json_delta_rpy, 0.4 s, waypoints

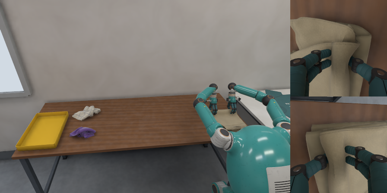R 543 -121 862, -37 2 -93, -93 3 37, 22, tips 0 -19 143, 12 20 145, -12 20 145. L 547 58 864, -36 1 -93, 93 -3 -37, 26, tips 0 21 144, 12 -22 145, -12 -22 145. Base. Camera -737 849 1877, 85 -11 -52, -13 -99 0

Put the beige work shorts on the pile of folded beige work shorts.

{"right": {"position": {"x": 24.5, "y": -1.2, "z": 1.3}, "rotation": {"roll": -0.3, "pitch": -2.5, "yaw": 0.0}, "grip": 0.19, "thumb": {"thumb_x": 0.0, "thumb_y": -2.0, "thumb_z": 1.5}, "index": {"index_x": 0.0, "index_y": -0.6, "index_z": 0.4}, "middle": {"middle_x": 0.0, "middle_y": -0.5, "middle_z": 1.0}}, "left": {"position": {"x": 23.5, "y": -0.5, "z": 0.9}, "rotation": {"roll": 0.2, "pitch": -2.4, "yaw": 0.0}, "thumb": {"thumb_x": 0.0, "thumb_y": 0.7, "thumb_z": 0.7}, "index": {"index_x": 0.0, "index_y": 0.3, "index_z": 0.5}, "middle": {"middle_x": 0.0, "middle_y": 0.3, "middle_z": 0.5}}, "base": {"forward": 0.0, "left": -0.1, "turn_left": 0.0}}
